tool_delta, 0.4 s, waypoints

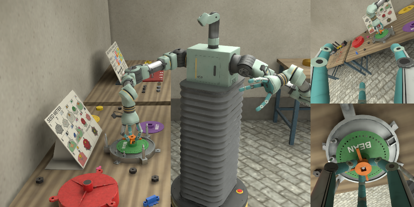R -145 760 1457, 1 100 1, 74 -2 67, 32, tips 0 -22 145, 23 12 146, -23 12 146. L 432 511 1395, -92 29 -25, -23 11 97, 142, tips 0 82 147, 71 -41 147, -71 -41 147. Base. Camera 844, -1 37 93, 100 3 0

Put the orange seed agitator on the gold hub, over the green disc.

R500499518500500500485t500526485i462482473m537480473 L500500500 B500500500
